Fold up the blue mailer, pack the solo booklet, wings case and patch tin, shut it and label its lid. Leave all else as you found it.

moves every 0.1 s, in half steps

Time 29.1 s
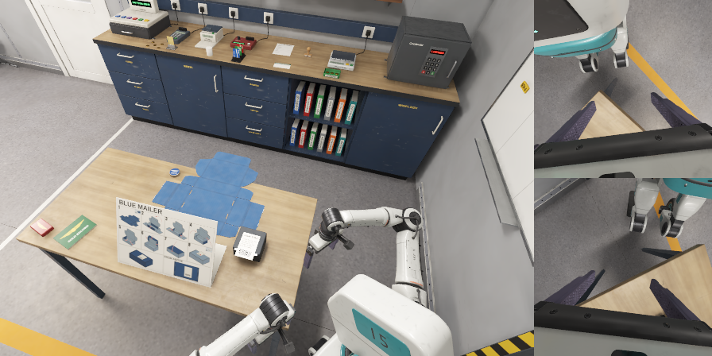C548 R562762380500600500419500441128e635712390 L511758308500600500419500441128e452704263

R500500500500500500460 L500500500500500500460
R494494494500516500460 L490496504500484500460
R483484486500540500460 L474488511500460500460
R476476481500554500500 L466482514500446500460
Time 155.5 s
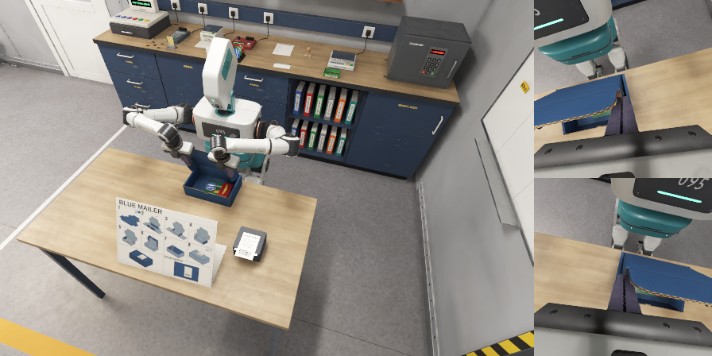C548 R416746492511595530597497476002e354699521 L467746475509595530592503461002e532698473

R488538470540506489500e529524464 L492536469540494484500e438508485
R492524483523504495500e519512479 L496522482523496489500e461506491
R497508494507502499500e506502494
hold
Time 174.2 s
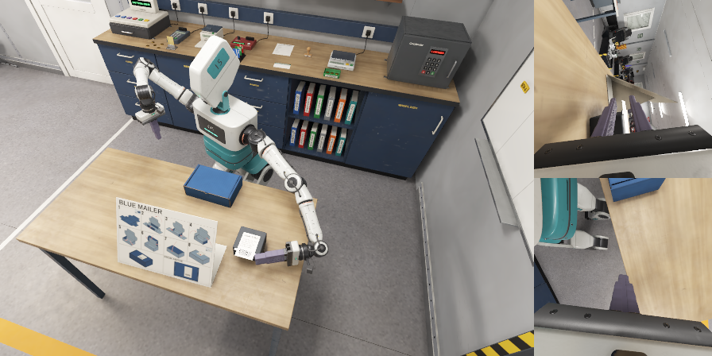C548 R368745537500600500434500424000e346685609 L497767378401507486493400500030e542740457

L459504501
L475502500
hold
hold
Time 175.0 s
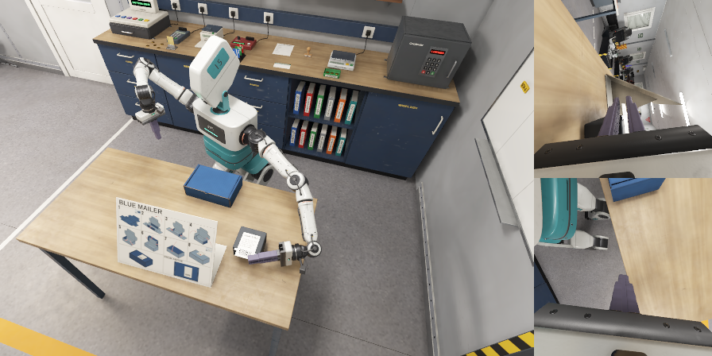C548 R368745537500600500435500424000e346685609 L490768378401507486493400499005e544738458

hold
hold
hold
hold
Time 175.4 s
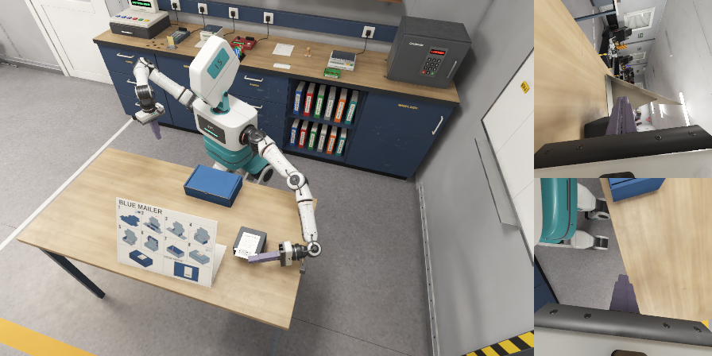C548 R368745537500600500434500424000e346685609 L491768378401507486493400499000e544738458

L499498501
L500488500
L499474501
L501454504
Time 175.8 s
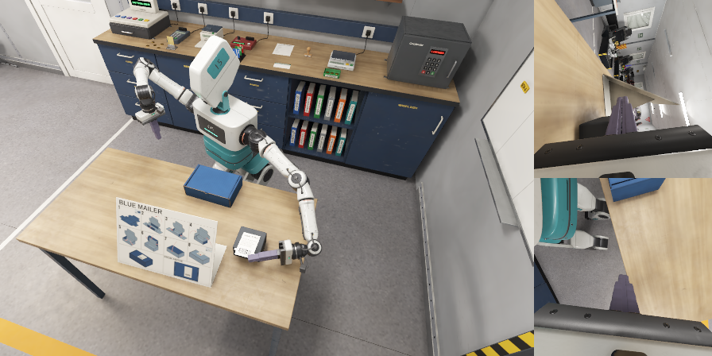C548 R368745537500600500434500424000e346685609 L490764379401507486493400499000e545737459

L504440510
L507434513
L505436511
L504460507
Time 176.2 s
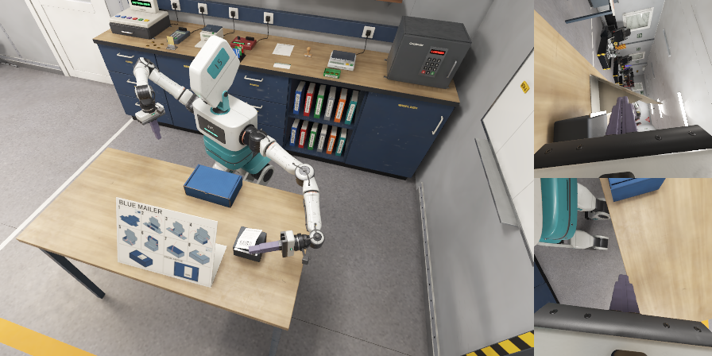C548 R368745537500600500434500424000e346685609 L491752381401507485493400499000e552734464

hold
L500500500
hold
B499500501
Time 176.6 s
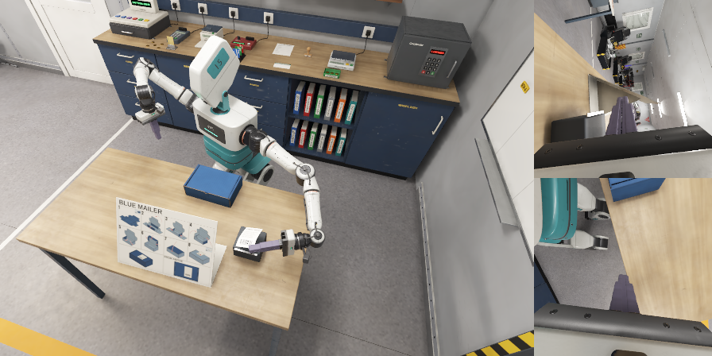C548 R368745537500600500435500424000e346685609 L492750381401507486493400499000e553734465

B491500507
B476500516
B461499526
L507496504 B451498533
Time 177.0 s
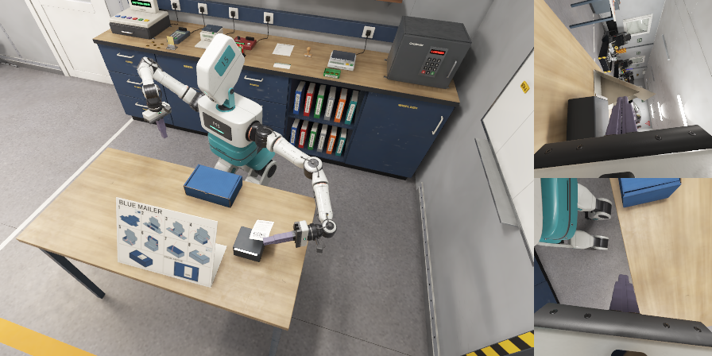C548 R377745541500600500439500421000e351685610 L510750392402507480493400499000e563734476

B449498534
R500500500 B455499530
B467500523
B484500512
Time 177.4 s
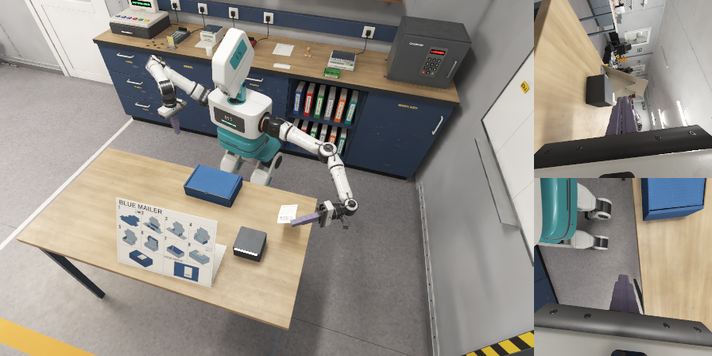C548 R391744548499600500445500416000e359685616 L534750410404507472493400499000e583734501

L494502497
hold
hold
hold
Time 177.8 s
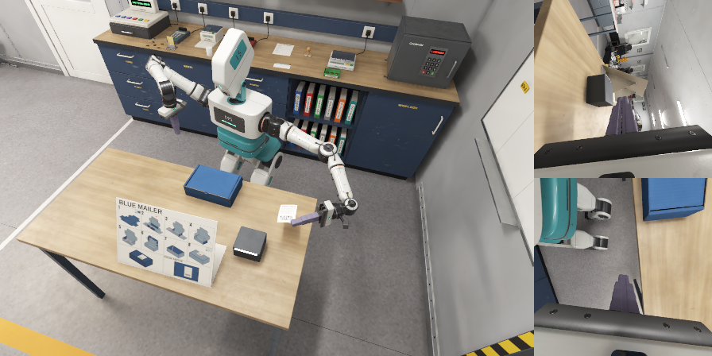C548 R391745548500600500446500416000e359685616 L535750411404507472493400499000e584734502

hold
R522504479500498500500 L459502526500502500500
R546506458500494500500 L417502552500504500500
R557508447500492500500 L397500566500506500500
